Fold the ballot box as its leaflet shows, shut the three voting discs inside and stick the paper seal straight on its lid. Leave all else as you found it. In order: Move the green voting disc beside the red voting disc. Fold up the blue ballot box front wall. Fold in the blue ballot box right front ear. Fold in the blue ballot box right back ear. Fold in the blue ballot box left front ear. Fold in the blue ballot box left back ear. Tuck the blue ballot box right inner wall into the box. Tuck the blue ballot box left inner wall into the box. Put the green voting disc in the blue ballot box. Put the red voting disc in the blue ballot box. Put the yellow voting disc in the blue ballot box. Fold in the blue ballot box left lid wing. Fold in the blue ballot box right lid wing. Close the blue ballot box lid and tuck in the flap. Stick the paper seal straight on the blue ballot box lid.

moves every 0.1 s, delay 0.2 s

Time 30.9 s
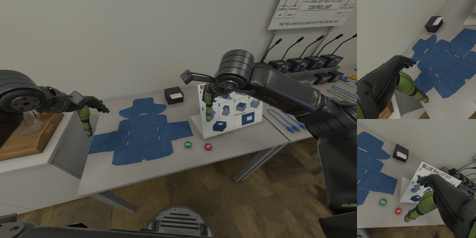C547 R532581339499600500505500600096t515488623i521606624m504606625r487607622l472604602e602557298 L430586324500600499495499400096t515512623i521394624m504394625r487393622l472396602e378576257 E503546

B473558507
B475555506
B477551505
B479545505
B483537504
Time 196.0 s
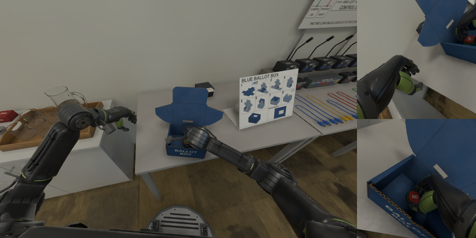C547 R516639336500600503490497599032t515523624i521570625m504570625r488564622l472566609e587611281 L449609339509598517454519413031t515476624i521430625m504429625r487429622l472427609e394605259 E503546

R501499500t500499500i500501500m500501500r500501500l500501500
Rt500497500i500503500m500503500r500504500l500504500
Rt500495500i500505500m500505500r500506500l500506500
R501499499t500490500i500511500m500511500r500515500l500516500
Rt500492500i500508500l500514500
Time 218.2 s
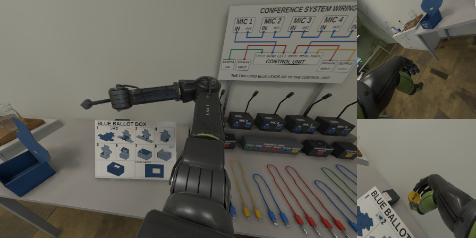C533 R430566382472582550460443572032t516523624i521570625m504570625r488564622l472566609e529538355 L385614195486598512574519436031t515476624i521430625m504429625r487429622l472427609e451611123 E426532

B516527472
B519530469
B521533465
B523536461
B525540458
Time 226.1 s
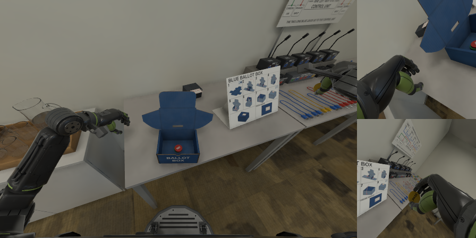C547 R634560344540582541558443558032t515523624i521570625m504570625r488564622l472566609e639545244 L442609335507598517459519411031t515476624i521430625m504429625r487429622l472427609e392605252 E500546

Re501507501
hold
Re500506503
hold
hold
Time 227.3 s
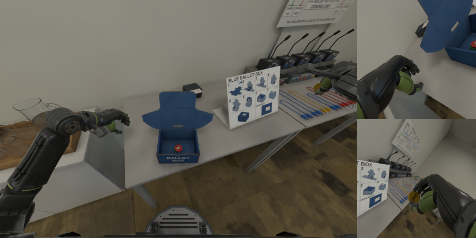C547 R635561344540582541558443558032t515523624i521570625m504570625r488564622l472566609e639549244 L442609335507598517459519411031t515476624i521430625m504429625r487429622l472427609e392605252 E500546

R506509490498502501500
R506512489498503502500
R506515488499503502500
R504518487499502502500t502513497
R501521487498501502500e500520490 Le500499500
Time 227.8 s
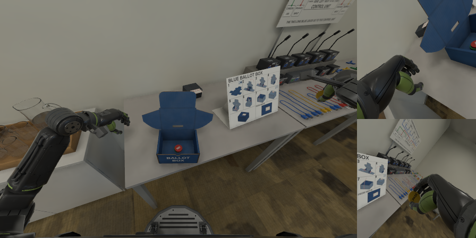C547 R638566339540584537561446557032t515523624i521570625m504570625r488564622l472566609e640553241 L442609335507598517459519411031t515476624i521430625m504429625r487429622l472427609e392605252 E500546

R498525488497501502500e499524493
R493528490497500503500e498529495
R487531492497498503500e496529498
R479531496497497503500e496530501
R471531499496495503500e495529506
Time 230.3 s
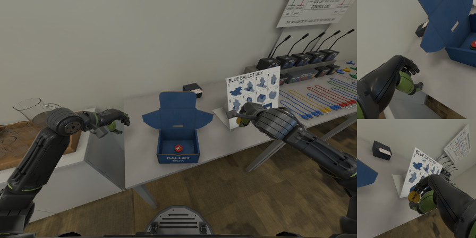C547 R575599339509595529528469591032t516523624i521570625m504570625r488564622l472566609e627586266 L442609335507598517459519411031t515476624i521430625m504429625r487429622l472427609e392605252 E500546

R499500499
R484503497499497500500
R464508494497494500500
R452511493496492500500
R450512493496491500500
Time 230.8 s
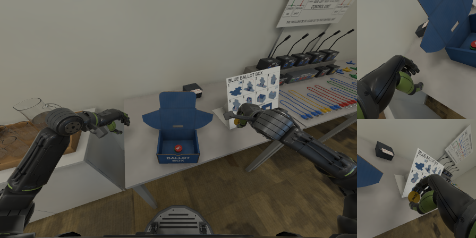C547 R567601338507596528524471593032t516523624i521570625m504570625r488564622l472566609e622589271 L442609335507598517459519411031t515476624i521430625m504429625r487429622l472427609e392605252 E500546

R451512493495490501500e470514526
R452511493495491501500e469512525
R451511492495490501500e467512523
R451511492495489501500e466511521
R452512492494489500500
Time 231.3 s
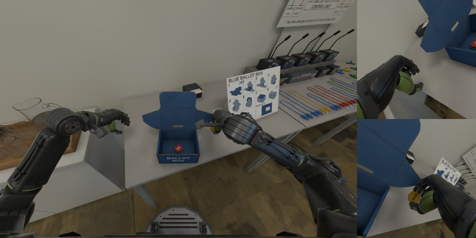C547 R541608334502598520508480598032t516523624i521570625m504570625r488564622l472566609e606598284 L442609335507598517459519411031t515476624i521430625m504429625r487429622l472427609e392605252 E500546

R452511493493489500500
R453512493493489500500
R456514493493488500500
R463518494494490500500
R470522495496492500500
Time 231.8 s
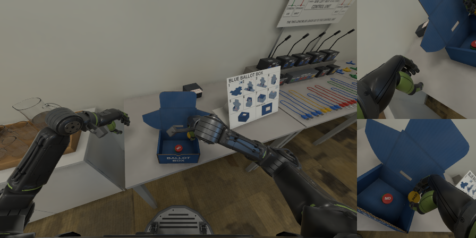C547 R515615330500600508487492599032t516523624i521570625m504570625r488564622l472566609e587602293 L442609335508598517459519411031t515476624i521430625m504429625r487429622l472427609e392605252 E500546

R480527496498495501500e491508496
R489529498499498501500
R497528499
R500524499
R501520499
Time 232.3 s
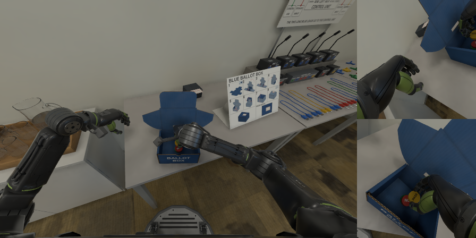C547 R505629328500600503479497598032t516523624i521570625m504570625r488564622l472566609e582607290 L442609335508598517459519411031t515476624i521430625m504429625r487429622l472427609e392605252 E500546

R501516499
R501509499
Rt501512497i499492498m500497499
R501500499t501505499i500497499m500499499
Rt500499500i500501500m500501500r500501500l500501500
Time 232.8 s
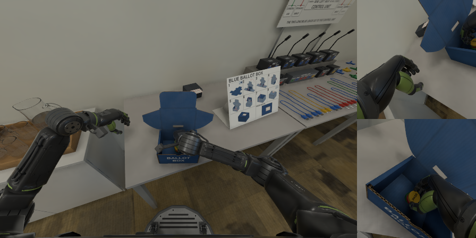C547 R505636328500600503479497598032t515523624i521570625m504570625r488564622l472566609e583610287 L442609335508598517459519411031t515476624i521430625m504429625r487429622l472427609e392605252 E500546

Rt500497500i500503500m500503500r500503500l500503500
Rt500495500i500505500m500505500r500505500l500505500
Rt500489500i500511500m500511500r500515500l499517500
Rt500492500i500508500m500509500r500515500l500516500
hold
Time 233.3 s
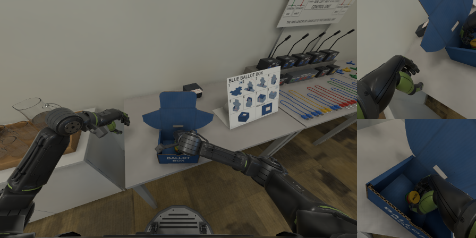C547 R505637328500600503479497598041t515519624i521575625m504574625r488568622l472570609e583610287 L442609335508598517459519411031t515476624i521430625m504429625r487429622l472427609e392605252 E500546

hold
Rl501500500
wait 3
Rt500501500
R502499499
R503499499m501500500
hold
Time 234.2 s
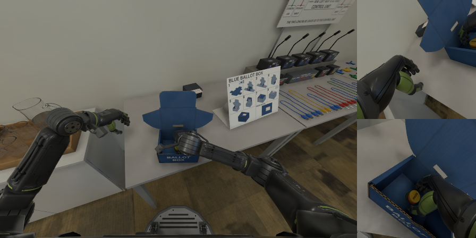C547 R505637328500600503479497598054t515512624i521581625m504581625r488582622l473584609e583610287 L442609335508598517459519411031t515476624i521430625m504429625r487429622l472427609e392605252 E500546

hold
hold
R500486499m499500500 L501498501498497493500t500505500i500496500m500496500r500496500l500496500
R500472498 L501498503495495487500
R500460498e493485516 L501499504494494485500l500497500
R501457496501501500500t500505500i500495500m500495500r500495500l500496500 L501499505495494484500
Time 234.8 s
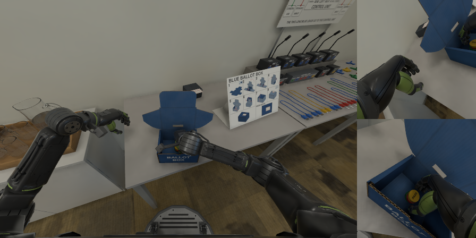C547 R505633328499600503479497598054t515512624i521581625m504582625r488582622l473584609e583608289 L442609336514598515463519409036t515478624i521428625m504428625r487427622l472425609e393606252 E500546

R505464486503502501500 L501499504495494484500
R511475472506502501500t500505500i500495500m500495500r500495500l500496500 L502499504495494484500
R516485460509503501500t500504500i500495500m500495500r500495500l500496500 L503498504494494484500
R517492457509504501500t500504500i500495500m500495500r500495500l500496500 L503498505494494484500
R511497472506503501500r500497500l500496500 L504498508495494484500
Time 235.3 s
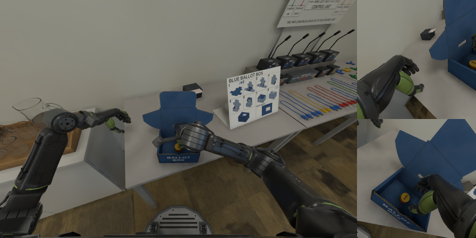C547 R507616322498600508481492598045t515517624i521577625m504577625r488577622l473580609e582605293 L444609338538592509478519404040t515481624i521426625m504426625r487425622l472423609e396609251 E500546

R504500490i500499500m500499500 L505499511495494485500
Rt500507499i500497499m500498499 L507498515494494485500
Rt500501500i500499500m500499500 L509498517494494484500
R501499499t500505500i500497500m500498500 L510497517495493484500
Rt499498501i500502501m500501501 L511497518495493485500
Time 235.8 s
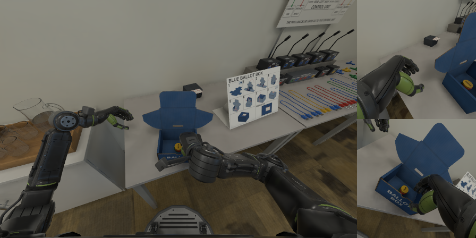C547 R512614311497598518485482597032t516523624i521571625m504571625r488573622l473575609e583608290 L447607345565575505495511401040t515481624i521426625m504426625r487425622l472423609e403615255 E500546

Rm500501500 L512496518495494485500
Ri500502500 L511497517495495485500
L507498511497496491500
L503499503499498497500
hold
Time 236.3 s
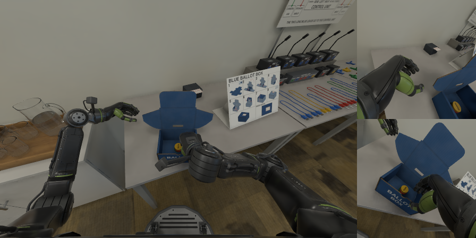C547 R512614311497598517485482597034t515522625i521572625m504572625r488573622l473575609e583608290 L453606354583555507507501400040t515481624i521426625m504426625r487425622l472423609e411618261 E500546

hold
hold
R499512501494503499500t500502500r500497500l500497500e499499502
R496525502490506499500t501506499i500498500m500499500r500494500l500494500e496503499
R497529501491505499500t500506500i500496500m500495500r500495500l500496500
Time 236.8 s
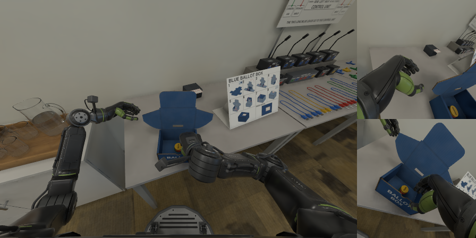C547 R512614311497598517485482597034t515522625i521572625m504572625r488573622l473575609e583608290 L453606355584554507508501400040t515481624i521426625m504426625r487425622l472423609e411618261 E500546

R499527499495503500500t500505500i500495500r500494500l500495500
R500526499t500504500i500495500m500495500r500495500l500495500
R501526499t500503500i500495500m500495500
R501525500t500501500i500499500m501500500
R501523500500500500500t500506498i500497499m500499499
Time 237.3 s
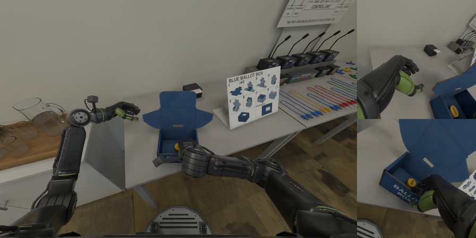C547 R510629311500600505492495600023t515529625i521567625m504567625r488565622l472567609e583611286 L453606355584554507508501400040t515481624i521426625m504426625r487425622l472423609e411618261 E500546

R501514499t499500500i500499500m500499500
R501505499t500505499i500497500
Rt501508498i500495499m500497500 L501498499
Rt500503500i500496500m500496500r500495500l500495500
Rt500501501i500497500m500495500
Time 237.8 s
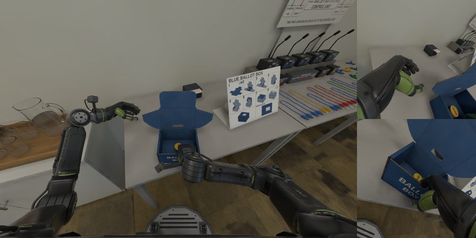C547 R510639311500600505492495600014t515534624i521562625m504564625r488563622l472565609e586614282 L453606355584554507508501400040t515481624i521426625m504426625r487425622l472423609e411618261 E500546

Rt499494502i500498501r500494500l500494500
Ri500496500m500495500r500494500l500494500
Rt500496500i500496500m500495500r500494500l500494500
Ri500495500m500495500r500495500l500495500
Ri500496500m500495500
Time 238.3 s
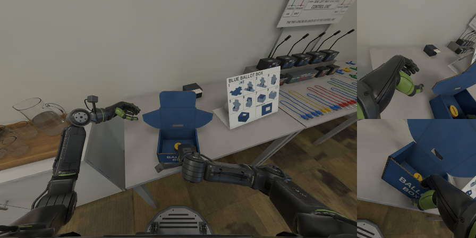C547 R510639311500600505492495600009t515533625i521557625m504557625r488555622l472557610e586614282 L453606355584554507508501400040t515481624i521426625m504426625r487425622l472423609e411618261 E500546

Rt500501500i500496500m500498500
Rt500507499i500498499m500500499r500497499l500497500
Rt501512497i500497498m500499499
Rt501515495i499495497m500498498r500498500
Rt501513496i499493497m500497499r500498499l501498500
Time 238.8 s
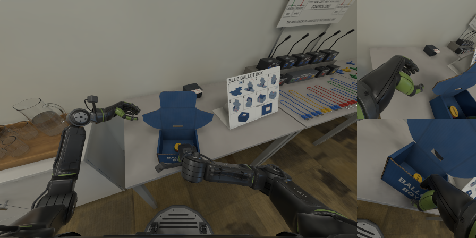C547 R510638311500600505492495600002t515535624i521552625m504552625r488550622l472552610e586614282 L453606355584554507508501400040t515481624i521426625m504426625r487425622l472423609e411618261 E500546

Rt501511497m500497499r500497499
Rr501496498
hold
R501499500
R498499506r500497499e498496506
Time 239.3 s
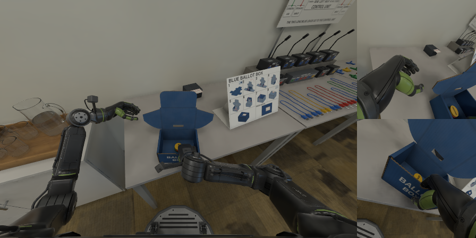C547 R510639311500600505492495600000t515538624i521552625m504551624r488549622l473550610e586614282 L453606355584554507508501400040t515481624i521426625m504426625r487425622l472423609e411618261 E500546

R496499512
R495498515
R495498516
R495499516
R496499515
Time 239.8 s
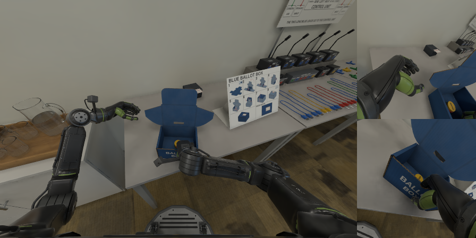C547 R508638318500600505492495600000t515538624i520552625m504551624r487548621l473550610e584612285 L453605355584554507508501400040t515481624i521426625m504426625r487425622l472423609e411618261 E500546

R496498515
R495498515
R495499515
R496499514
R498498508
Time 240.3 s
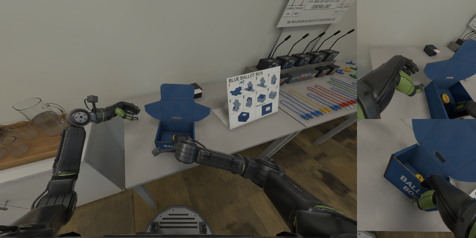C547 R505638325500600505492495600000t516538624i520552625m504551624r487548621l473550610e582611287 L453605355584554508508501400040t515481624i521426625m504426625r487425622l472423609e411618261 E500546

Rt500511496
R501499499
hold
R501499499500501500500
R501499499
R501501499t499508497i500495498m500499499
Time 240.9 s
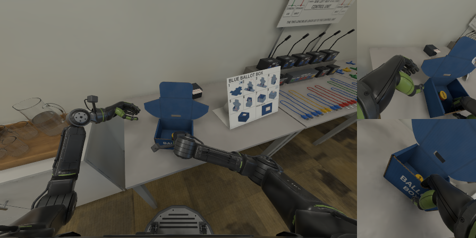C547 R504638328500600505492495600000t515538624i521552625m504551624r487548621l473550610e580610288 L453605355584554507508501400040t515481624i521426625m504426625r487425622l472423609e411618261 E500546

R501503499t499506498i500496499m500499500
R501505499t499505498i500497499
R501508499t499504499m501500500
R501509499
R501507499t499504499
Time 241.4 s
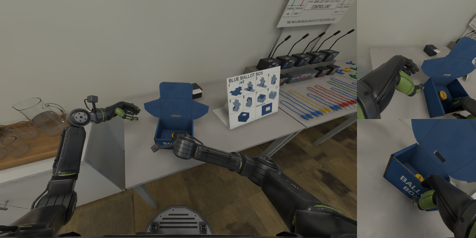C547 R504639329500600506493494600000t515537623i521552625m504551625r487548621l473550610e580611288 L453605355584554508508501400040t515481624i521426625m504426625r487425622l472423609e411618261 E500546

R501505499m499500500r500499500
Rt500504499
hold
hold
R502503499i500498499
